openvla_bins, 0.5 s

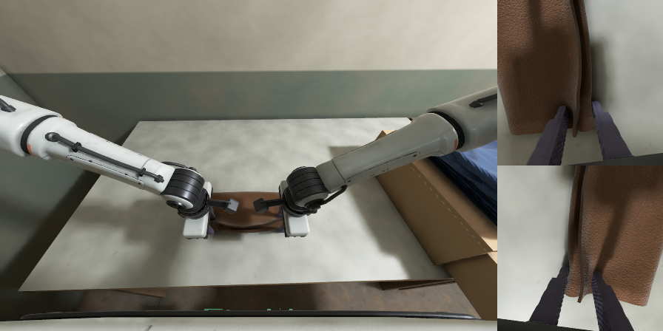R 107 180 525, -1 55 84, -2 -84 54, 36. L -121 184 521, -1 55 84, 2 84 -55, 36. Base. Head 0 49. Camera 1332, 0 -66 -75

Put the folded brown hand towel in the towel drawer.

128 125 130 128 128 128 46 127 125 130 128 128 128 47 128 128 128 128 128
